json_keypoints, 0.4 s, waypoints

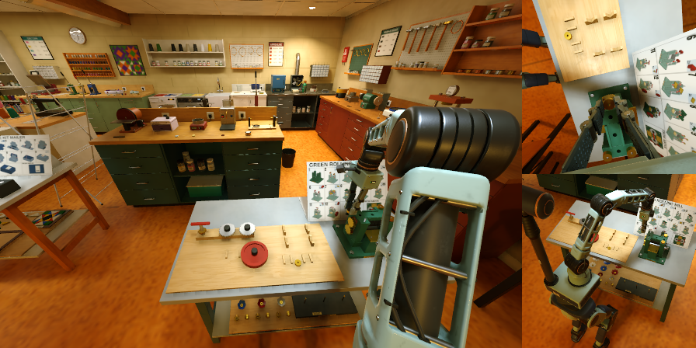R 545 -164 203, 0 1 -100, 98 20 0, 24. Base. Camera 9 143 678, 84 8 -54, 9 -100 0
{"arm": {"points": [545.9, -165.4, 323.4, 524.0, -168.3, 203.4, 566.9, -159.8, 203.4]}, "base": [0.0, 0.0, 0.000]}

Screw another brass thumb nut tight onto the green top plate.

{"arm": {"points": [575.0, -202.2, 341.4, 560.3, -210.7, 221.3, 590.2, -191.7, 221.5]}, "base": [-0.2, 0.0, 0.000]}
